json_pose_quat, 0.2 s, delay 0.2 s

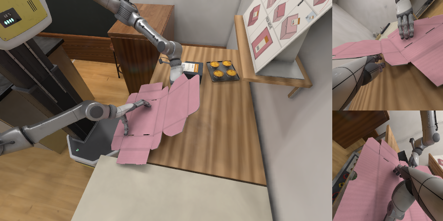R 541 -86 817, 50 -8 -86, 31 95 9, 104, tips 6 -39 115, 24 146 109, 6 144 111, -12 143 109. L 699 135 839, 28 -13 -95, -18 97 -19, 39, tips 30 -105 101, 28 -154 105, 5 -165 110, -19 -156 105. Base. Camera 812 -436 1478, -18 55 -81, 96 27 -3
{"right": {"position": [0.541, -0.086, 0.817], "rotation": [0.263, 0.161, 0.951, 0.003], "gripper": 0.104, "thumb": [0.006, -0.039, 0.115], "index": [0.024, 0.146, 0.109], "middle": [0.006, 0.144, 0.111], "ring": [-0.012, 0.143, 0.109]}, "left": {"position": [0.699, 0.135, 0.839], "rotation": [0.135, -0.103, 0.982, -0.081], "gripper": 0.039, "thumb": [0.030, -0.105, 0.101], "index": [0.028, -0.154, 0.105], "middle": [0.005, -0.165, 0.110], "ring": [-0.019, -0.156, 0.105]}, "base": [0.000, 0.000, 0.000]}

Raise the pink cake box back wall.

{"right": {"position": [0.544, -0.087, 0.810], "rotation": [0.278, 0.162, 0.947, -0.026], "index": [0.027, 0.137, 0.116], "middle": [0.008, 0.139, 0.115], "ring": [-0.011, 0.144, 0.109]}, "left": {"position": [0.666, 0.129, 0.864], "rotation": [0.085, -0.010, 0.994, -0.062], "index": [0.030, -0.155, 0.104], "middle": [0.005, -0.166, 0.110]}}
